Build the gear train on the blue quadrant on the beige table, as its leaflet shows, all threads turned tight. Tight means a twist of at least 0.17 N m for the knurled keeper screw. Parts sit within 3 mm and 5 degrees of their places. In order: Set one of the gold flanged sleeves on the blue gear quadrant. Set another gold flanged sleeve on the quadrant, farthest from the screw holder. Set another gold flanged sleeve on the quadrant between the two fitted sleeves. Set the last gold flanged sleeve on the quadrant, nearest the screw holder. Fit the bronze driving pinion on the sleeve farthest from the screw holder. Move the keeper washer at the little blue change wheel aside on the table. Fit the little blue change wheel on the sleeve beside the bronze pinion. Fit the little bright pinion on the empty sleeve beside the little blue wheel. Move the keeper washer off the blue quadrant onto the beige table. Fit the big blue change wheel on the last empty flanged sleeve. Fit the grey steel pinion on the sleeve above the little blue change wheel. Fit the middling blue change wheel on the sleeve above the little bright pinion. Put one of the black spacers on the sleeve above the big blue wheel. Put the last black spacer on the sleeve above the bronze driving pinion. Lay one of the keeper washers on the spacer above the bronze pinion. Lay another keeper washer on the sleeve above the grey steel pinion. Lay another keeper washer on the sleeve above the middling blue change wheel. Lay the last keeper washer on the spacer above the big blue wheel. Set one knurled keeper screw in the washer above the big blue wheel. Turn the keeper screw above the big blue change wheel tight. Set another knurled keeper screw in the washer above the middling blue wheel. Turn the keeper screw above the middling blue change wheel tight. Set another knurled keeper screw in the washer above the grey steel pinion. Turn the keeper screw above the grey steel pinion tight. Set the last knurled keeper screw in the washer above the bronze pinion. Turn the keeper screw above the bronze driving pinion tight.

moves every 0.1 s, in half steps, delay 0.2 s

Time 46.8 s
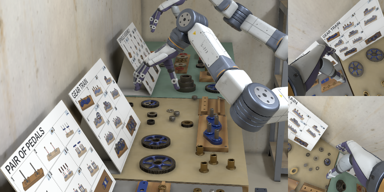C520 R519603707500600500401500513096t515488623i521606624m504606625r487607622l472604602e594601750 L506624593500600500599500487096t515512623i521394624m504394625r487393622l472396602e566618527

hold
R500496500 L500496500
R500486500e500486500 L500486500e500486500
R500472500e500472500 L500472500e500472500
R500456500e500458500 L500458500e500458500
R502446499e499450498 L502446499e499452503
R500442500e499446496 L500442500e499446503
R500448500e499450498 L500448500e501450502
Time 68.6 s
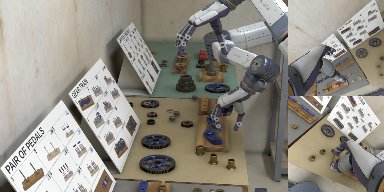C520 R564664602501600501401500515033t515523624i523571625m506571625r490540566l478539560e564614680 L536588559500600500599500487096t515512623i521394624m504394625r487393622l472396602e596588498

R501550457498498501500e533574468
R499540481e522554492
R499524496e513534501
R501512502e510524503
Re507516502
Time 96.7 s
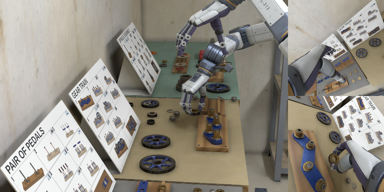C520 R542671661500600500415500448035t515521624i524571625m506572625r490541557l479540552e600623751 L536588559500600500599500487096t515512623i521394624m504394625r487393622l472396602e596588498

R546480395499524498500r500501499l500501499
R544480402500522500500e435526394
R540482412500520500500e445518399
R533486428500516500500
R523490449502512499500
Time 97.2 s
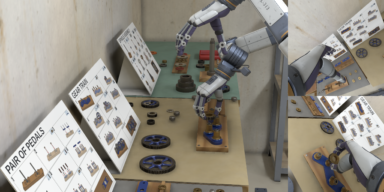C520 R553666636500600500406500465035t515521624i524571625m506572625r490542556l478541551e584632730 L536588559500600500599500487096t515512623i521394624m504394625r487393622l472396602e596588498

R516494468502508499500
R507496485
R504498492500502500500
hold
hold
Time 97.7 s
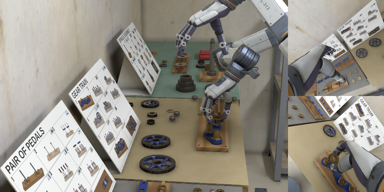C520 R558664627500600501404500473035t515521624i524571625m506572625r490542556l478541551e577634715 L536588559500600500599500487096t515512623i521394624m504394625r487393622l472396602e596588497

hold
R500512500
R500524500
R500538500
R498540501
R500540500
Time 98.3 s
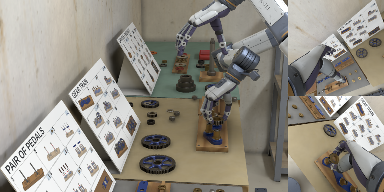C520 R558666626500600501404500473035t515521624i524571625m506572625r490542556l478541551e578635714 L536588559500600500599500487096t515512623i521394624m504394625r487393622l472396602e596588497

R500536500
R500532500
R500530500e507506506
R500522500t503521495r500501500
R500518500
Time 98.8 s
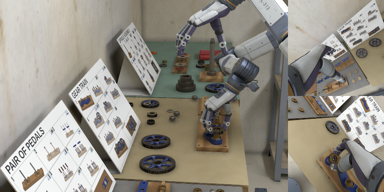C520 R558675626500600501404500473035t515521624i524571625m506572625r490542556l478541551e581640716 L536588559500600500599500487096t515512623i521394624m504394625r487393622l472396602e596588497

hold
hold
hold
Rt501516497i499492499m499492498
Rt500506499i500497499m500497499
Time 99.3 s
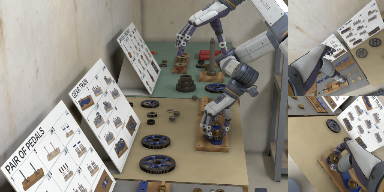C520 R557679626500600501404500473035t516521624i524571625m506571625r490543556l478541551e582640716 L536588559500600500599500487096t515512623i521394624m504394625r487393622l472396602e596588497

Rt500499500i500501500m500501500
Rt500497500i500503500m500503500
Rt500495500i500505500m500505500
Rt500491500i499510500m500510500r500498503l500499504
Rt499494500i499507500m500508500r500497504l500499503
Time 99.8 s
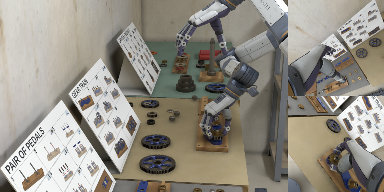C520 R558679626500600501404500473041t516518624i525574625m506574626r490543556l478541551e582640716 L536588559500600500599500487096t515512623i521394624m504394625r487393622l472396602e596588497

Rt499497500m500504500r500498506l501498506
Ri500501500l500500503
Rl500500503
Rt500501500r500500502
R500498500r500500502l500500502
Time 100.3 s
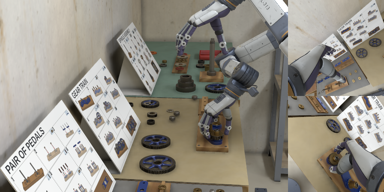C520 R558679626500600501404500473055t515511624i524582625m506582626r490540563l478540557e582640716 L536588559500600500599500487096t515512623i521394624m504394625r487393622l472396602e596588497

R500496500r500500502l501500501
R500488500r500500502l501500501
R500478500
R500458500l500499501
R500444500
R500442500
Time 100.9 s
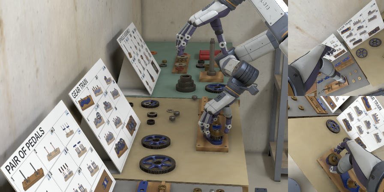C520 R558677626500600500404500473055t515512624i524582625m506582626r490540566l479540559e581640716 L536588559500600500599500487096t515512623i521394624m504394625r487393622l472396602e596588497

R500450500e481476494
R500462500
R500476500
R500488500
hold
